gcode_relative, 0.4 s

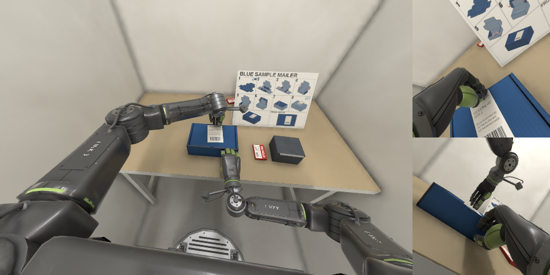R 457 -30 44, 76 10 -65, 64 8 76, 16, tips 15 31 124, 21 62 125, 4 63 125, -12 63 122, -28 65 109. L 625 3 93, 0 0 -100, -100 0 0, 0, tips 14 -43 124, 21 -51 125, 4 -50 125, -13 -51 122, -28 -53 109. Base. Head 7 49. Camera 99 9 583, 65 8 -75, 12 -99 0

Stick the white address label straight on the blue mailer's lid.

T1 G91 G1 X0.0 Y0.0 Z0.0 A0.0 B0.0 C0.0 S17.6
T1 M100 (middle) 0.0 -1.0 -0.3
T2 G91 G1 X-28.7 Y-3.4 Z-0.9
